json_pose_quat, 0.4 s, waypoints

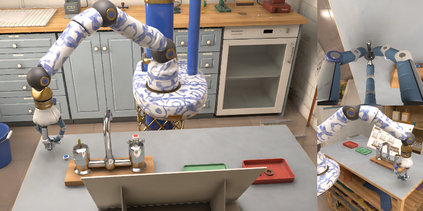R 415 -431 895, 1 0 -100, 54 84 0, 29, tips 0 -18 145, 16 6 144, -28 17 147. Base. Camera 1412 -102 1616, -86 5 -51, 6 100 -1
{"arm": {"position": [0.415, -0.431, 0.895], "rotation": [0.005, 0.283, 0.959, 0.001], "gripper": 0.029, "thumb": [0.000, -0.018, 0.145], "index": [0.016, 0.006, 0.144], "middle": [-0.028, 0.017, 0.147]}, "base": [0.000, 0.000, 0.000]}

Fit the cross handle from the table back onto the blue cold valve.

{"arm": {"position": [0.456, -0.389, 0.966], "rotation": [0.006, 0.275, 0.961, 0.000], "gripper": 0.014, "thumb": [0.000, -0.007, 0.140], "index": [0.001, 0.002, 0.137], "middle": [-0.007, 0.003, 0.138]}}
